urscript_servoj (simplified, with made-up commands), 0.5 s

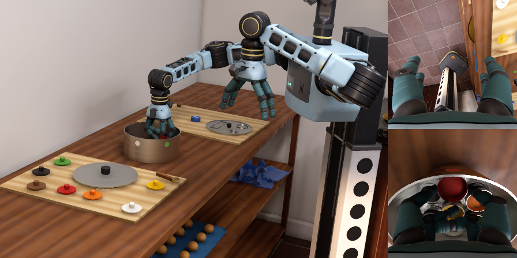R joints 77 43 -90 82 82 -80 -102, 534 -231 824, 0 0 -100, -78 62 0, 48, tips 19 -31 132, 19 33 131, -19 -19 83, -19 6 118. L joints 124 74 -97 107 -72 112 -15, 402 348 1107, -1 0 -100, 63 -78 0, 112, tips 19 66 131, 19 -66 131, -19 -66 131, -19 66 131. Torso joints 665. Base. Camera 899 1820 1536, -22 -93 -30, -97 21 6
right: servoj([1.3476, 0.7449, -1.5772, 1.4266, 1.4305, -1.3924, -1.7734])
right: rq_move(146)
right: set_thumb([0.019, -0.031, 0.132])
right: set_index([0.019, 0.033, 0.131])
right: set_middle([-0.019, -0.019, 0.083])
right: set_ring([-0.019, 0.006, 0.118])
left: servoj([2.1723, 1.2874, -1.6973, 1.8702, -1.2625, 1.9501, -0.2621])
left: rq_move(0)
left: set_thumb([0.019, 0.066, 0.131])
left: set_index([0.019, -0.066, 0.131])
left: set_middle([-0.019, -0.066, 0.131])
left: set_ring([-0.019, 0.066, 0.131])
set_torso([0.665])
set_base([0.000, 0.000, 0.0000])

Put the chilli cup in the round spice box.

right: servoj([1.3364, 0.7411, -1.5807, 1.4192, 1.4217, -1.3774, -1.7743])
right: rq_move(149)
right: set_thumb([0.019, -0.036, 0.131])
right: set_index([0.019, 0.032, 0.131])
right: set_middle([-0.019, -0.021, 0.086])
right: set_ring([-0.019, 0.014, 0.114])
left: servoj([2.1715, 1.2863, -1.6978, 1.8686, -1.2628, 1.9498, -0.2626])
set_base([0.000, 0.000, 0.0001])
